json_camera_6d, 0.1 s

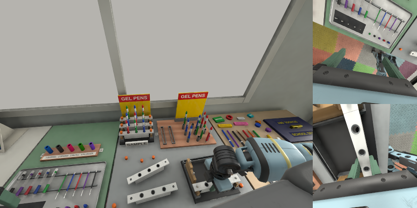R 240 359 532, 1 81 59, 18 58 -80, 27. L -447 280 313, -1 81 59, 96 -16 22, 110. Base. Head -16 36. Camera 648, 0 -81 -59
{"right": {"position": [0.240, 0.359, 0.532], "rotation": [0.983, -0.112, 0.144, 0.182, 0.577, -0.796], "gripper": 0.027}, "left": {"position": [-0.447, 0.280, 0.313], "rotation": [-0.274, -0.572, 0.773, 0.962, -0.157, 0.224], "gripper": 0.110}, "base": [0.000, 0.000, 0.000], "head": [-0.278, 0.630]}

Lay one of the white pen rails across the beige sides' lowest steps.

{"right": {"position": [0.240, 0.359, 0.532], "rotation": [0.983, -0.112, 0.143, 0.182, 0.577, -0.796], "gripper": 0.042}, "left": {"position": [-0.447, 0.280, 0.313], "rotation": [-0.274, -0.572, 0.773, 0.962, -0.158, 0.224], "gripper": 0.110}, "base": [0.000, 0.000, 0.000], "head": [-0.279, 0.631]}
